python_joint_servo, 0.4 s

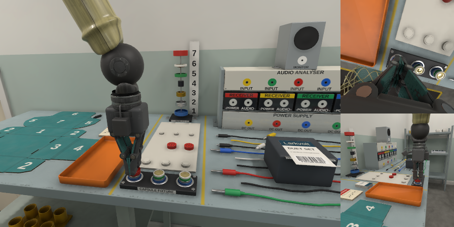R joints 136 2 -38 134 -107 25 105, 436 -481 52, -1 -1 -100, -45 -89 1, 0. Torso joints 615. Base. Camera 5 -450 316, 91 -27 -31, -29 -96 -3
arm.servo_j([2.370, 0.040, -0.664, 2.346, -1.862, 0.429, 1.827])
arm.gripper.move(0.000)
torso.move(0.615)
base.move(0.000, 0.000, 0.000)

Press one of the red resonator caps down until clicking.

arm.servo_j([2.350, 0.078, -0.637, 2.335, -1.816, 0.392, 1.781])
torso.move(0.614)
